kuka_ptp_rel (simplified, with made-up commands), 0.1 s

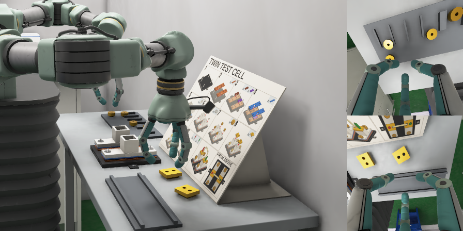R joints 111 70 -111 115 -117 103 -40, 411 -379 100, 0 1 -100, -61 -79 -1, 55, tips 0 -35 146, 31 17 147, -31 18 147. L joints 97 53 -100 119 -120 101 -39, 427 250 74, 0 0 -100, 29 -96 0, 31, tips 0 23 147, 20 -12 147, -20 -12 147. Torso joints 338. Base. Camera 10 -1537 535, 32 91 -27, 95 -32 4

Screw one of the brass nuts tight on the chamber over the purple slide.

R: GRIP(55.3)
L: PTP_REL {A1 0.09, A2 0.83, A3 -0.33, A4 -1.07, A5 0.05, A6 -0.16, A7 -1.83}
L: GRIP(30.7)
